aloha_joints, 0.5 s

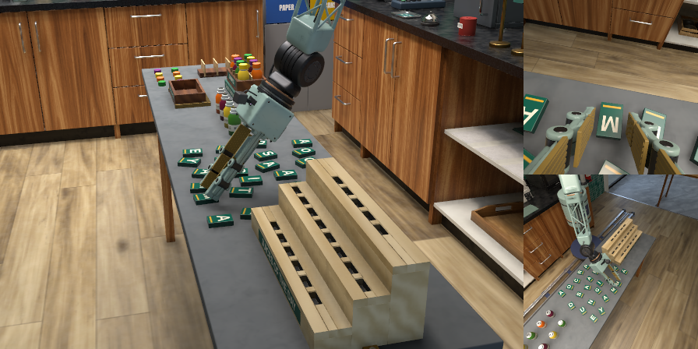R joints 41 61 99 -73 -27 33, 839 -509 40, 61 4 -79, 6 -100 0, 47. Torso joints 226. Camera 1034 858 642, -20 -90 -39, -97 23 -2
[0.715, 1.062, 1.721, -1.268, -0.468, 0.580, 0.27, 0.226]

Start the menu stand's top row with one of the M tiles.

[0.715, 1.075, 1.717, -1.249, -0.471, 0.558, 0.04, 0.226]
